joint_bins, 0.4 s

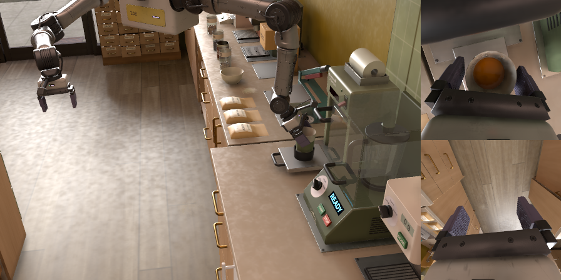R joints 75 5 -78 62 -106 88 14, 616 27 339, 1 8 -100, 65 -76 -5, 94. L joints -20 92 -65 95 -157 43 -5, 42 725 124, -19 59 -79, 95 31 0, 94. Torso joints 628. Base. Camera 1546 1341 1084, -70 -50 -52, -56 83 -4

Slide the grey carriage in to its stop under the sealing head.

128 128 128 128 128 128 128 255 128 128 128 131 128 131 129 255 128 128 128 128
